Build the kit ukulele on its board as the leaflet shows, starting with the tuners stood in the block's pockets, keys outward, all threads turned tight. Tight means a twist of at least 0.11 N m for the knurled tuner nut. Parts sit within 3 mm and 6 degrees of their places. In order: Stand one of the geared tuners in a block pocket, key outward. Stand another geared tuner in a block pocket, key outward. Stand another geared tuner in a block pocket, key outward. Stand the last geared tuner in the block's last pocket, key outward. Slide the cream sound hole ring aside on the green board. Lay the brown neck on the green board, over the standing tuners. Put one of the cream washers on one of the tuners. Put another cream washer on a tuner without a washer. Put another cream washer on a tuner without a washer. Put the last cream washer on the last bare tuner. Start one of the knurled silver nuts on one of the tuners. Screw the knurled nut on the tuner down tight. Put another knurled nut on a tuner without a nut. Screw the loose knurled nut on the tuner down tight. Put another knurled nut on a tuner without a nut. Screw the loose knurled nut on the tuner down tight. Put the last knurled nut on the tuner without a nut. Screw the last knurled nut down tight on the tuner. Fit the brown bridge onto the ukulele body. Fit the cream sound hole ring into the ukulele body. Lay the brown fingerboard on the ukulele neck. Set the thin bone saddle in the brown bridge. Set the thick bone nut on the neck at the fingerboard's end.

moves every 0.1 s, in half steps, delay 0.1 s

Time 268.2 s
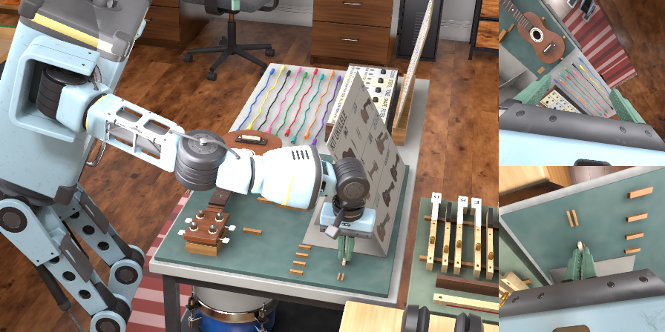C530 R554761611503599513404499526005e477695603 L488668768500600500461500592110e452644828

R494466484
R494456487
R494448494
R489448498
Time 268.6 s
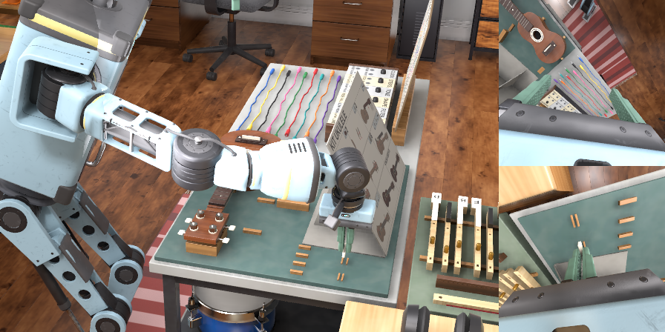C530 R553753608503599514404499526005e475692598 L488668768500600500461500592110e452644828

R482450495
R469458492
R459468490
R452482490
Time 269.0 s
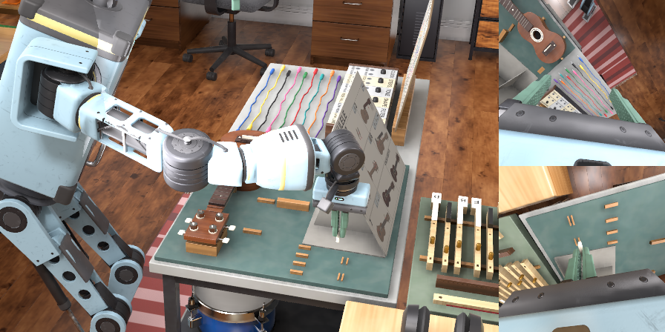C530 R548743607503599513404499526005e471689590 L488668768500600500461500592110e452644828

R448494492500494500500
R443500499500460500500
R443500506499424502500
R445500515499404502500e481492481
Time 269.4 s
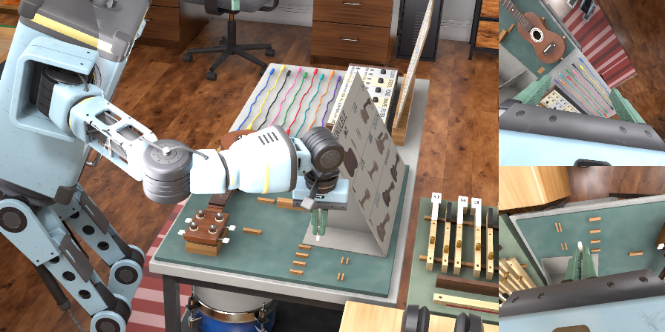C530 R536741606501599513400500506005e462689580 L488668768500600500461500592110e452644828

R445502522499398502500
R448500526499398502500
R451500528499396502500
R454500530500398500500
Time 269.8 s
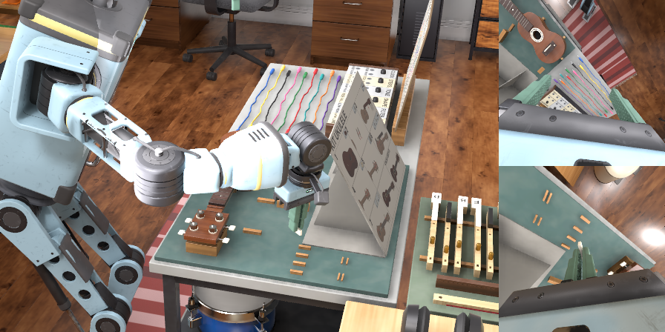C530 R525741610491599509423499436005e459688576 L488668768500600500461500592110e452644828

R457500534500396500500
R458500532499398502500
R459500533499398502500
R459500533499398502500
